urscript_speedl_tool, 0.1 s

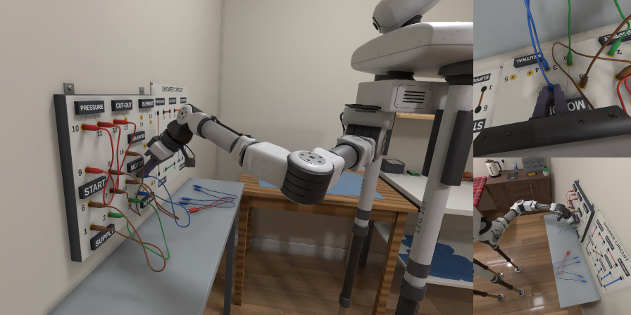R -262 247 747, -64 77 8, -14 -1 -99, 10. Base. Camera 1247, 1 24 97, 100 -6 0

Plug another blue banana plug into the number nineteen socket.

speedl(in_tool([0.000, 0.000, 0.000, 0.00, 0.00, 0.00]), a=5)
rq_move(194)
set_base([0.000, 0.000, 0.00])
